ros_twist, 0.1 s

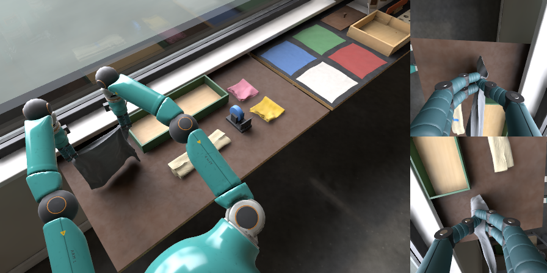R 660 -143 282, 0 0 -100, -98 18 0, 0, tips 0 -4 143, 12 2 144, -12 6 146. L 660 79 282, 0 -1 -100, 100 0 0, 0, tips 0 6 143, 12 -6 145, -12 -7 146. Base. Camera -88 33 1119, 48 -36 -80, -62 -78 -2

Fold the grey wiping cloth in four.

right_twist: {linear: {x: 0.000, y: 0.000, z: 0.000}, angular: {x: 0.00, y: 0.00, z: 0.00}}
right_gripper: {position: 0.000}
right_thumb: {thumb_x: 0.000, thumb_y: 0.000, thumb_z: 0.000}
right_index: {index_x: 0.000, index_y: 0.000, index_z: 0.000}
right_middle: {middle_x: 0.000, middle_y: 0.000, middle_z: 0.000}
left_twist: {linear: {x: 0.000, y: 0.000, z: 0.000}, angular: {x: 0.00, y: 0.00, z: 0.00}}
left_gripper: {position: 0.000}
left_thumb: {thumb_x: 0.000, thumb_y: 0.000, thumb_z: 0.000}
left_index: {index_x: 0.000, index_y: 0.000, index_z: 0.000}
left_middle: {middle_x: 0.000, middle_y: 0.000, middle_z: 0.000}
cmd_vel: {linear: {x: 0.000, y: 0.000}, angular: {z: 0.00}}
